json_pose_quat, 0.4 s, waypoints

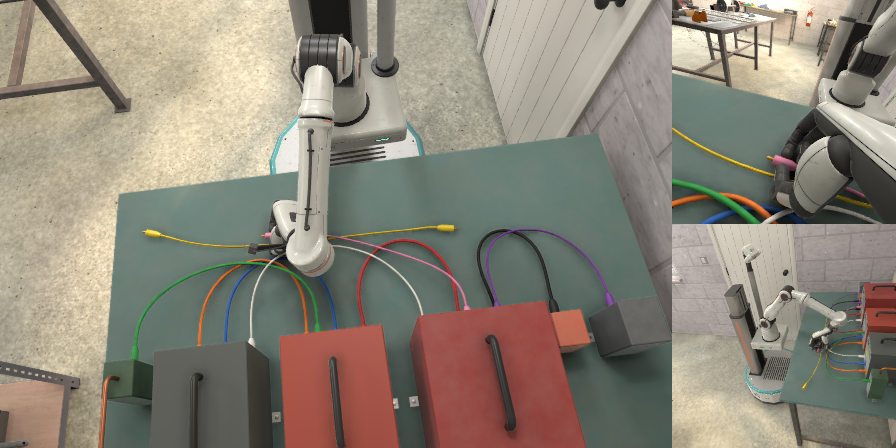R 506 -243 799, -5 -42 -91, -99 11 0, 0, tips 25 49 154, 26 80 156, 9 61 97, -14 57 87, -30 57 78. Base. Camera 1034 -56 2021, -40 -1 -92, 13 99 -7
{"arm": {"position": [0.506, -0.243, 0.799], "rotation": [0.161, 0.650, -0.729, 0.144], "gripper": 0.000, "thumb": [0.025, 0.049, 0.154], "index": [0.026, 0.080, 0.156], "middle": [0.009, 0.061, 0.097], "ring": [-0.014, 0.057, 0.087], "little": [-0.030, 0.057, 0.078]}, "base": [0.000, 0.000, 0.000]}

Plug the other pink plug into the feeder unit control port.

{"arm": {"position": [0.506, -0.243, 0.815], "rotation": [0.161, 0.649, -0.729, 0.143], "gripper": 0.001, "thumb": [0.026, 0.061, 0.149], "index": [0.028, 0.069, 0.151], "middle": [0.009, 0.061, 0.091], "ring": [-0.014, 0.058, 0.082], "little": [-0.030, 0.058, 0.074]}}
